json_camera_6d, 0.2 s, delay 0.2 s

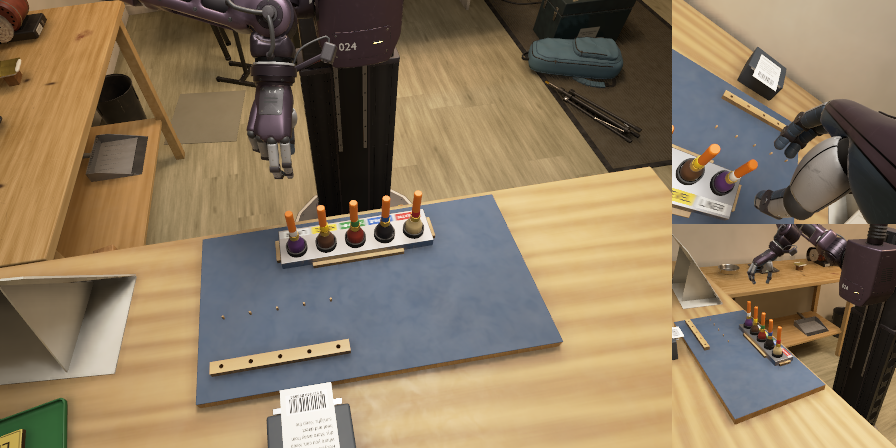R -76 -100 673, 5 61 79, -11 79 -60, 40, tips 12 13 105, 20 65 105, 6 65 105, -9 34 56, -18 33 50. Base. Camera 719, -6 -59 -81
{"arm": {"position": [-0.076, -0.100, 0.673], "rotation": [0.993, 0.053, -0.109, -0.108, 0.793, -0.599], "gripper": 0.040, "thumb": [0.012, 0.013, 0.105], "index": [0.020, 0.065, 0.105], "middle": [0.006, 0.065, 0.105], "ring": [-0.009, 0.034, 0.056], "little": [-0.018, 0.033, 0.050]}, "base": [0.000, 0.000, 0.000]}

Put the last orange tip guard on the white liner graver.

{"done": true}
